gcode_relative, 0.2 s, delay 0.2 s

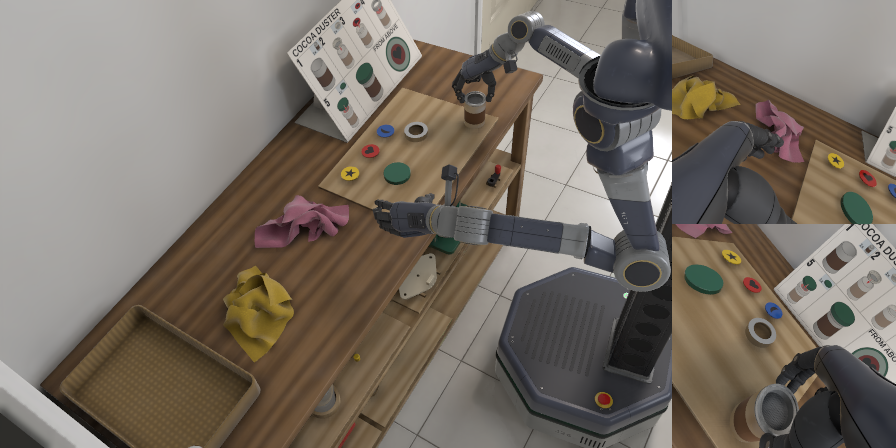R 437 -233 900, 0 0 -100, 98 21 0, 52, tips 15 12 125, 24 79 126, 6 79 126, -10 42 59, -22 41 54. L 460 216 969, 40 -71 -58, -87 -49 0, 96, tips 15 12 123, 21 -106 124, 4 -106 125, -13 -107 122, -28 -104 102. Base. Camera 67 1044 2053, 37 -52 -77, -90 -41 -15

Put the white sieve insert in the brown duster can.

T1 G91 G1 X8.4 Y7.0 Z20.0 A0.0 B0.0 C-0.4 S63.7
T1 M100 (thumb) -0.1 -3.2 0.0
T1 M100 (index) 0.0 3.5 -0.1
T1 M100 (middle) 0.0 4.5 -0.1
T1 M100 (ring) 0.2 -0.2 2.1
T1 M100 (little) -0.4 -1.0 1.1
